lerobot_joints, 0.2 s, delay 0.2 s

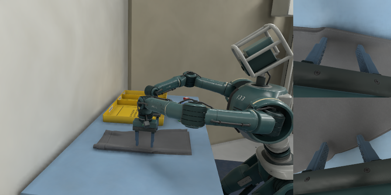R joints 101 19 -106 73 -76 82 -39, 547 -93 46, 0 1 -100, 100 0 0, 60. L joints 99 23 -103 75 100 -84 -40, 547 113 44, 1 1 -100, 100 -1 1, 61. Torso joints 265. Base. Camera 390 1132 555, 14 -95 -26, -99 -15 2
{"right_j1.pos": 101.1, "right_j2.pos": 19.2, "right_j3.pos": -105.9, "right_j4.pos": 72.5, "right_j5.pos": -76.0, "right_j6.pos": 81.5, "right_j7.pos": -39.0, "right_grip.pos": 55, "left_j1.pos": 99.1, "left_j2.pos": 22.6, "left_j3.pos": -102.8, "left_j4.pos": 74.6, "left_j5.pos": 100.2, "left_j6.pos": -83.5, "left_j7.pos": -39.8, "left_grip.pos": 56, "t1.pos": 265.2, "forward.pos": 0.0, "left.pos": 0.0, "turn_left.pos": 0.0}

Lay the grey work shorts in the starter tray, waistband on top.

{"right_j1.pos": 100.2, "right_j2.pos": 19.4, "right_j3.pos": -106.2, "right_j4.pos": 72.8, "right_j5.pos": -76.6, "right_j6.pos": 80.6, "right_j7.pos": -39.0, "right_grip.pos": 55, "left_j1.pos": 98.1, "left_j2.pos": 22.9, "left_j3.pos": -102.8, "left_j4.pos": 75.0, "left_j5.pos": 99.4, "left_j6.pos": -82.3, "left_j7.pos": -39.7, "left_grip.pos": 56, "t1.pos": 265.2, "forward.pos": 0.0, "left.pos": -0.1, "turn_left.pos": 0.0}
